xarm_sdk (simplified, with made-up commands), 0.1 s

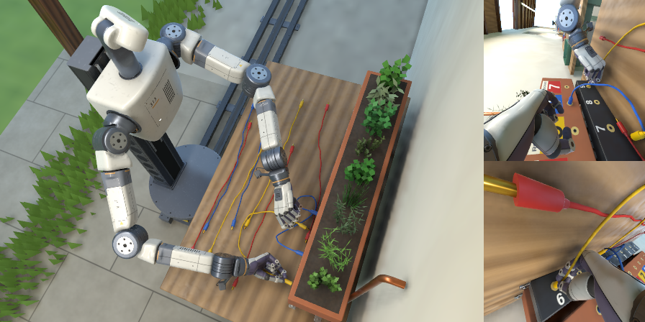R 717 -378 41, 98 -11 -15, -1 76 -65, 0, tips 15 43 124, 24 54 126, 5 55 126, -10 40 58, -21 40 53. L 706 -196 166, 74 -15 -65, 1 98 -21, 16, tips 17 -25 107, 18 -69 108, 6 -43 74, -10 -40 66, -22 -39 59. Base. Camera 800 -553 1422, -26 35 -90, 91 40 -10
right.set_servo_cartesian([717.0, -378.4, 40.6, -102.6, 47.9, -105.6])
right.set_gripper_position(0)
right.move_thumb(15.4, 43.3, 123.8)
right.move_index(24.3, 54.4, 126.2)
right.move_middle(5.5, 55.4, 125.7)
right.move_ring(-9.6, 40.1, 58.2)
right.move_little(-21.3, 39.9, 52.8)
left.set_servo_cartesian([706.4, -196.0, 166.5, -162.4, 46.6, -167.6])
left.set_gripper_position(145)
left.move_thumb(17.0, -24.8, 106.9)
left.move_index(17.5, -68.9, 108.1)
left.move_middle(6.1, -43.4, 73.9)
left.move_ring(-9.6, -40.5, 65.6)
left.move_little(-21.5, -38.7, 59.4)
base.move(0.0, 0.0, 0.0)

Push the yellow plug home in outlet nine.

right.set_servo_cartesian([724.2, -383.0, 40.0, -102.2, 47.8, -105.8])
right.move_thumb(17.3, 65.0, 114.1)
right.move_index(21.0, 40.9, 120.2)
right.move_middle(5.3, 43.5, 119.8)
right.move_ring(-9.7, 41.0, 57.4)
right.move_little(-21.2, 40.7, 51.8)
left.set_servo_cartesian([708.4, -196.5, 164.7, -162.5, 46.5, -167.7])
left.set_gripper_position(146)
left.move_thumb(17.0, -24.4, 106.8)
left.move_index(17.6, -69.0, 108.3)
left.move_middle(6.1, -43.9, 73.2)
left.move_ring(-9.7, -40.4, 65.0)
left.move_little(-21.2, -38.5, 59.3)
